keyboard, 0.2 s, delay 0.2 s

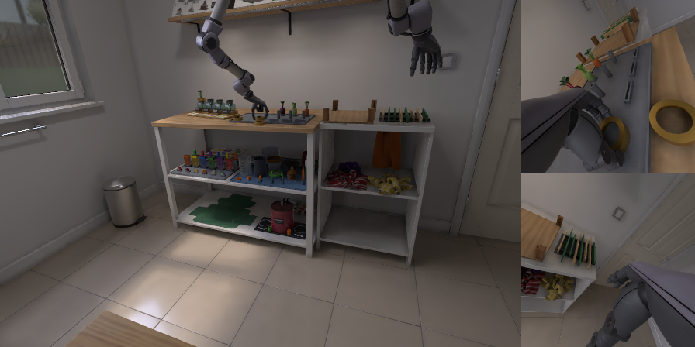R 626 75 1180, 0 100 0, 78 0 63, 96, tips 15 -12 123, 26 105 124, 5 106 125, -16 106 122, -40 102 103. L -21 320 1725, 0 100 0, -96 0 -30, 52, tips 15 -10 124, 23 -77 125, 5 -77 125, -11 -40 63, -27 -38 57. Base. Camera 1206, -2 37 93, 100 6 0

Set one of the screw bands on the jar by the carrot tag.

L> a1 r16 w9 q6 x15 ring 0 -1 -2 little 0 0 -1
